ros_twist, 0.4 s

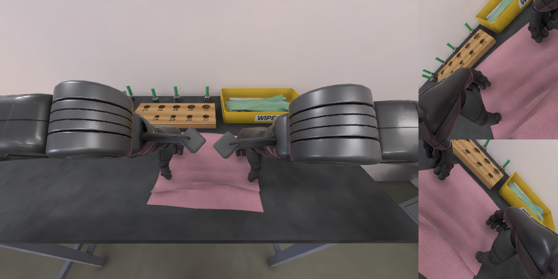R 490 -92 20, 1 0 -100, 99 16 1, 63, tips 15 8 125, 21 87 126, 4 85 125, -13 84 121, -27 86 109. L 497 92 21, 1 0 -100, -99 15 -1, 63, tips 15 -7 125, 21 -84 125, 4 -84 125, -13 -84 122, -28 -86 109. Base. Head 0 22. Camera 273 0 307, 73 0 -68, 0 -100 0

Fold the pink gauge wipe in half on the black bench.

right_twist: {linear: {x: -0.003, y: 0.000, z: 0.000}, angular: {x: 0.00, y: 0.00, z: 0.00}}
right_gripper: {position: 0.050}
right_thumb: {thumb_x: 0.000, thumb_y: 0.012, thumb_z: 0.000}
right_index: {index_x: 0.000, index_y: -0.015, index_z: 0.000}
right_middle: {middle_x: 0.000, middle_y: -0.011, middle_z: 0.000}
right_ring: {ring_x: 0.000, ring_y: -0.004, ring_z: 0.000}
right_little: {little_x: 0.000, little_y: -0.006, little_z: 0.000}
left_twist: {linear: {x: 0.012, y: 0.000, z: 0.000}, angular: {x: 0.00, y: 0.00, z: 0.00}}
left_gripper: {position: 0.052}
left_thumb: {thumb_x: 0.000, thumb_y: -0.011, thumb_z: 0.000}
left_index: {index_x: 0.000, index_y: 0.006, index_z: 0.000}
left_middle: {middle_x: 0.000, middle_y: 0.007, middle_z: 0.000}
left_ring: {ring_x: 0.000, ring_y: 0.008, ring_z: 0.000}
left_little: {little_x: 0.000, little_y: 0.007, little_z: 0.000}
cmd_vel: {linear: {x: 0.000, y: 0.000}, angular: {z: 0.000}}
head: {pan: 0.00, tilt: 0.00}
